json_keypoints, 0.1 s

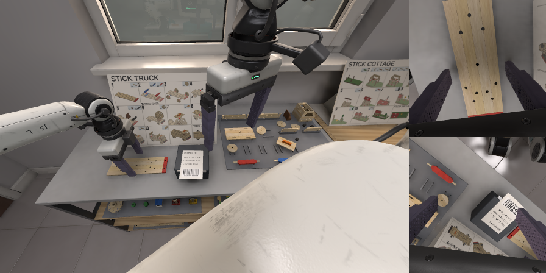R 295 -228 247, 0 0 -100, 0 100 0, 128. L 512 31 38, 0 0 -100, 86 -51 0, 88. Base. Head -33 49. Camera 135 -43 499, 55 -36 -75, -55 -84 0
{"right": {"points": [294.9, -227.8, 366.9, 295.0, -301.7, 246.8, 295.0, -153.7, 247.0]}, "left": {"points": [511.8, 31.2, 157.7, 558.0, 3.2, 37.7, 465.2, 58.4, 37.7]}, "base": [0.0, 0.0, 0.000], "head": [-0.578, 0.850]}

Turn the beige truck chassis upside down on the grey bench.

{"left": {"points": [511.8, 31.2, 154.7, 558.3, 3.6, 34.7, 464.9, 58.0, 34.7]}}
